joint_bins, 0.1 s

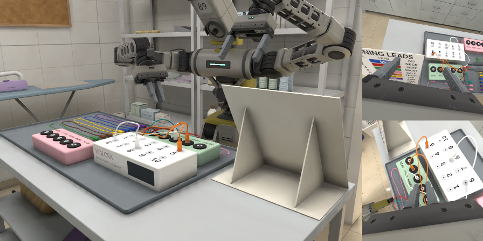R joints 98 30 -85 91 -79 64 -8, 508 -3 190, 21 53 -82, 93 -36 1, 17. L joints 123 62 -87 99 -85 84 25, 503 283 339, 60 -16 -79, -26 -97 0, 110. Torso joints 373. Base. Camera 1294 659 388, -78 -57 -26, -58 81 -2

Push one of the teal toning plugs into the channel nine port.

134 135 126 137 131 143 128 40 128 128 128 128 128 128 128 255 128 128 128 128
